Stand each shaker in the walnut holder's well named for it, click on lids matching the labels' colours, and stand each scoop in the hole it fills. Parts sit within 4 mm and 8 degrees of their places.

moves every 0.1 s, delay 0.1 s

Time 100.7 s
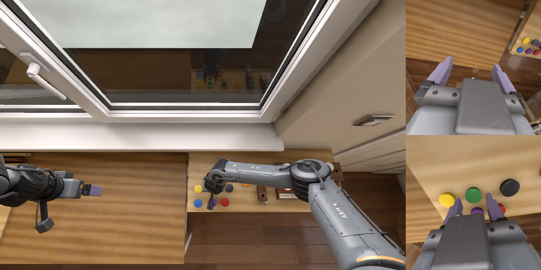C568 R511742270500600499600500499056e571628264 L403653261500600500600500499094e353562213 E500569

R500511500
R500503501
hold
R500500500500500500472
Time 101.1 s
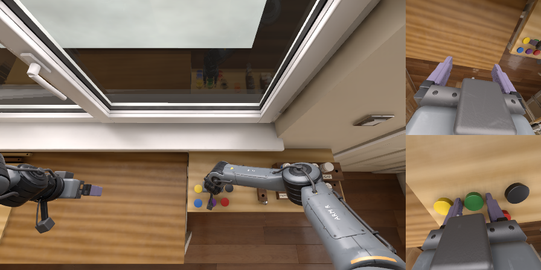C568 R511747270500600500600500499056e569629264 L403654261500600500600500499094e353562213 E500569

hold
hold
hold
hold
hold
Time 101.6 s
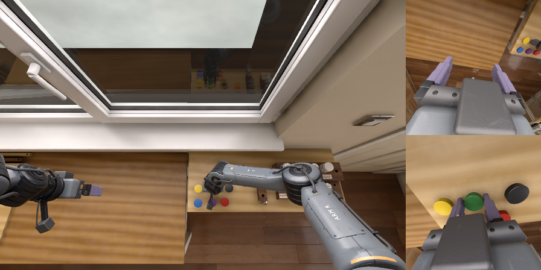C568 R511747270500600500600500499042e569629264 L403654261500600500600500499094e353562213 E500569

hold
hold
R500481500
R502462500
R512452501e528480513
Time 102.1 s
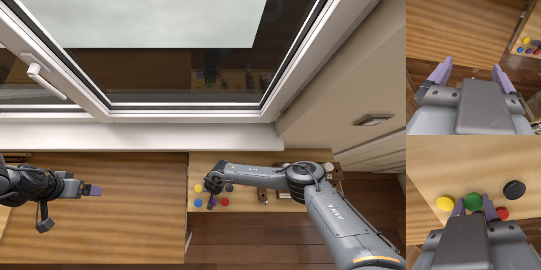C568 R512739270500600500600500499042e574626266 L403654261500600500600500499094e353562213 E500569

R523452501e535477512
R540464501e545477504
R554479501e552478495
R561489500e554478488
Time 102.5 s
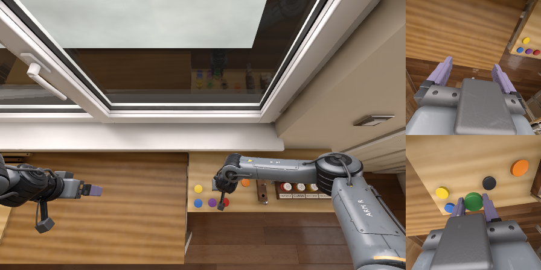C568 R528723270500600500600500499042e593616267 L403654261500600500600500499094e353562213 E500569

R563495500e552479483
R562497500e549478479
R562498500e546477476
R562497501e541477474
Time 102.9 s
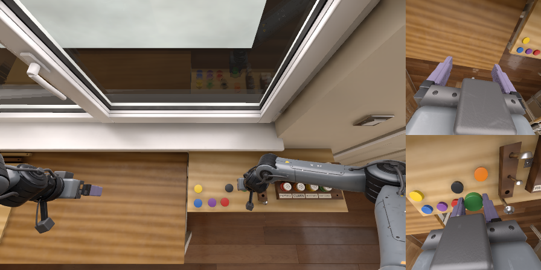C568 R555721270500600500600500499042e615606258 L403654261500600500600500499094e353562213 E500569

R562497500e537477473
R562498500e533477472
R562498501e529477472
R562497501
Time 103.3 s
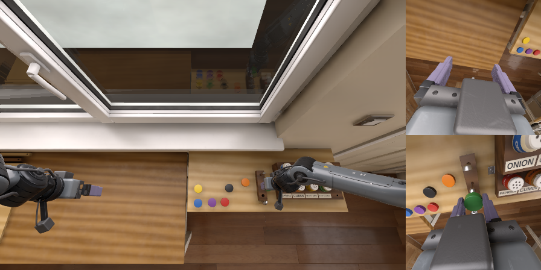C568 R583720270500600500600500499042e630596246 L403654261500600500600500499094e353562213 E500569

R562497500
R562498500
R562497501
R561497501
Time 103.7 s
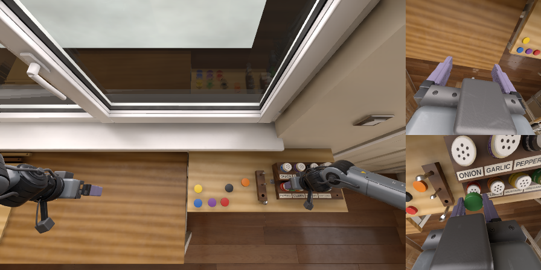C568 R611718270500600500600500499042e638589234 L403654261500600500600500499094e353562213 E500569

R562497500e508488486
R562498500e505491491
R561499501e503496495
R556505501
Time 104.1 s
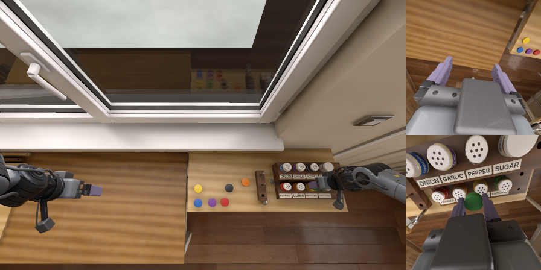C568 R638718270500600500600500499042e641585230 L403654261500600500600500499094e353562213 E500569

R549511500
R532515500
R516516500
R506512501
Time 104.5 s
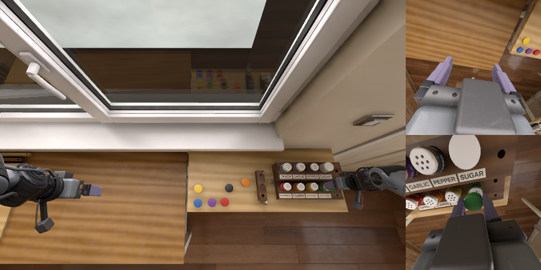C568 R653723270499600500600501499042e638590233 L403653261500600500600500499094e353562213 E500569

R502507500
R500503500
hold
hold
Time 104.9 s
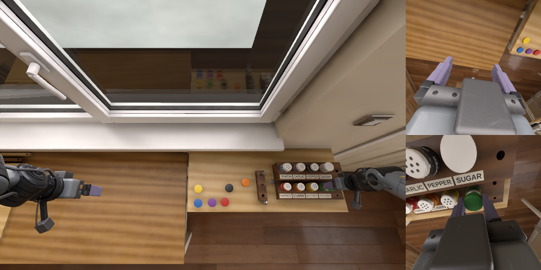C568 R654725270500600500600500499042e638591234 L403653261500600500600500499094e353562213 E500569

hold
R500505501
R500510501
R499513500
R500514500
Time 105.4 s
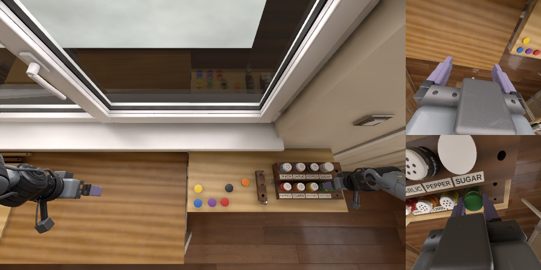C568 R654728270500600500600500499042e636594235 L403653261500600500600500499094e353562213 E500569

R500512500
R500509500
hold
hold
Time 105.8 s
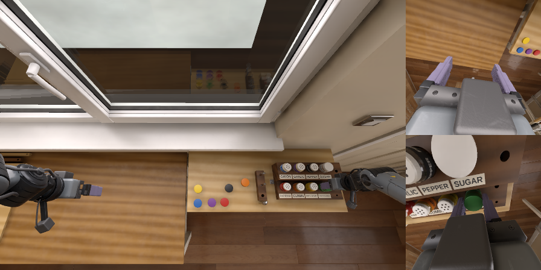C568 R654730271499600499600501499042e635596236 L403654261500600500600500499094e353562213 E500569

hold
R499502499
R499496500
R500491500
R501489500
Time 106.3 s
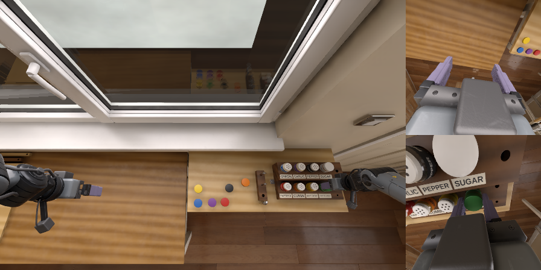C568 R654729270500600500600500499042e636594235 L403653261500600500600500499094e353562213 E500569

R500493500
R500497500
hold
hold
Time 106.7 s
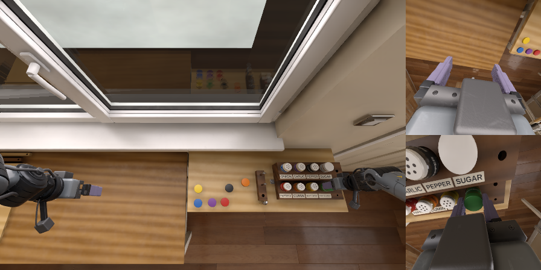C568 R654727270500600500600500499042e637593234 L403653261500600500600500499094e353562213 E500569

hold
R500504500
R500508500
R500509500
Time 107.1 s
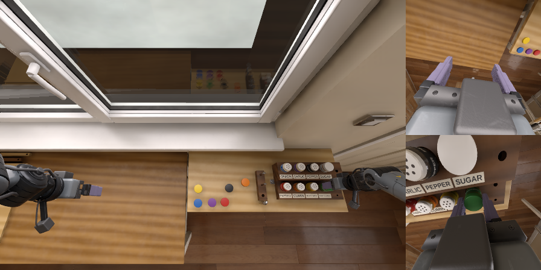C568 R654729270500600500600500499042e636594235 L403653261500600500600500499094e353562213 E500569

R500506500500500500510
R500503500
hold
R500500500
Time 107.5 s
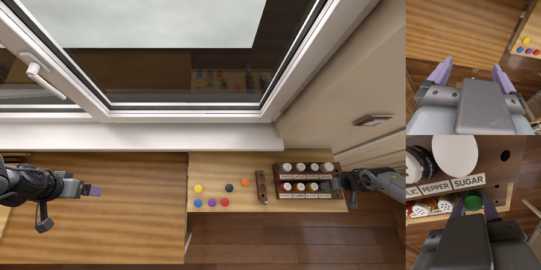C568 R654730270500600500600500499050e635596236 L403653261500600500600500499094e353562213 E500569

hold
hold
R493484500e507484496
R483470500500500500505
R467473501
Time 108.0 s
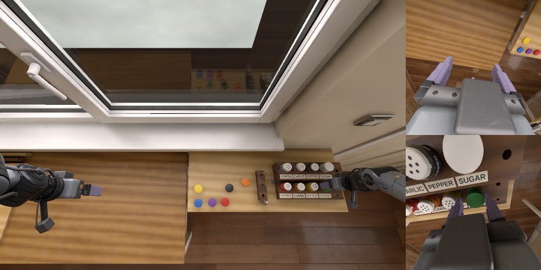C568 R650724271500600500600500499052e638590233 L403654261500600500600500499094e353562213 E500569

R450483500
R440492500
R440498500
R439502499e494506514
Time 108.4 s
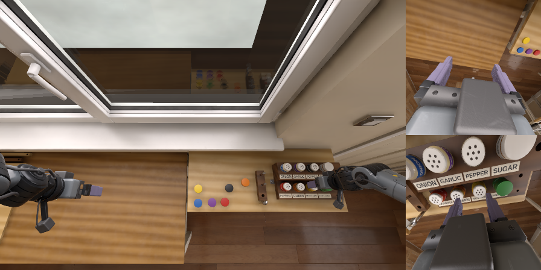C568 R626719271500600500600500499057e639587231 L403654261500600500600500499094e353562213 E500569

R439502500
R440502500
R440502498
R439502499
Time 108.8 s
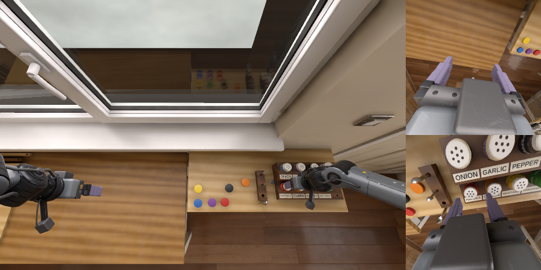C568 R599720270500600500600500499057e635592239 L403654261500600500600500499094e353562213 E500569

R440502500e480517527
R440502500e476518529
R440502501e472520528
R440502499e469521527
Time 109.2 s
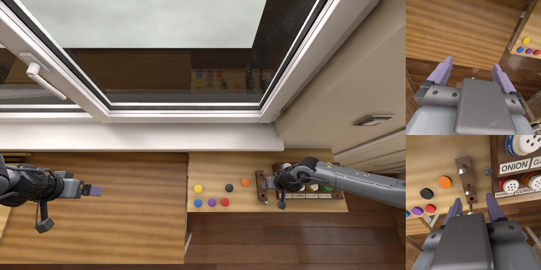C568 R573721271500600500600500499057e625600251 L403654261500600500600500499094e353562213 E500569

R440502499e465522527
R440504499e461524525
R442508500e457524522
R450518500
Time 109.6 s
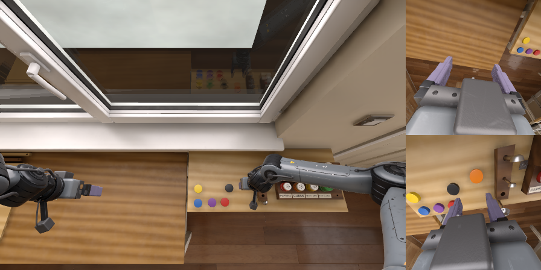C568 R546723270500600500600500499057e608610262 L403653261500600500600500499094e353562213 E500569

R461526500
R478524499
R491518500
R499512500
